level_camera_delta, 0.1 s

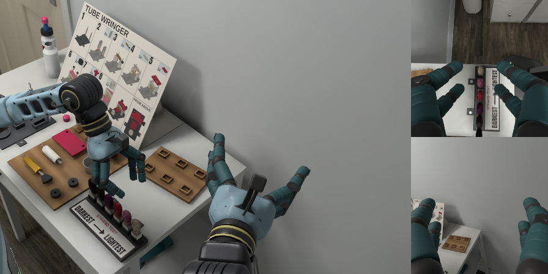R 115 489 451, 30 7 95, 94 13 -31, 112, tips 19 -66 131, 19 66 131, -19 66 131, -19 -66 131. L -114 779 645, 42 83 -36, -67 3 -74, 43, tips 19 30 131, 19 -30 131, -19 -30 131, -19 30 131. Base. Camera 980, 6 69 72, 100 -8 0

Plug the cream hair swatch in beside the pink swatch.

R500500500 L498500502500500500500i500500500m500500500r500500500 B500500500
